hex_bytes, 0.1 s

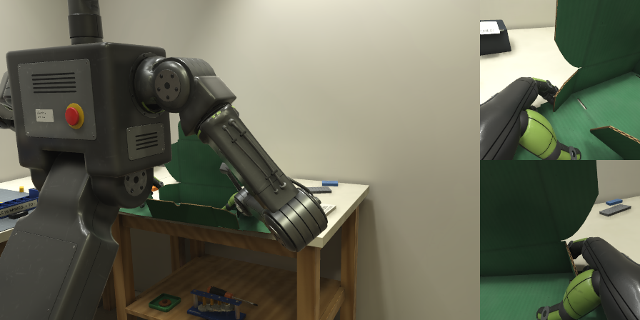R -39 362 1179, -57 58 58, 60 -19 78, 81, tips 19 -1 124, 24 93 126, 6 95 125, -9 40 66, -21 39 60. L -285 357 1275, 55 75 -38, -61 5 -79, 81, tips 15 1 124, 24 -96 125, 6 -94 126, -10 -41 66, -21 -39 59. Base. Camera 1184, 0 18 98, 100 3 0

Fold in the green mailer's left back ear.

8008008008008008005058008008008008008008008008008008008008008008008678018598567FA79229E800800800800800800800800800800800800800800800800800800
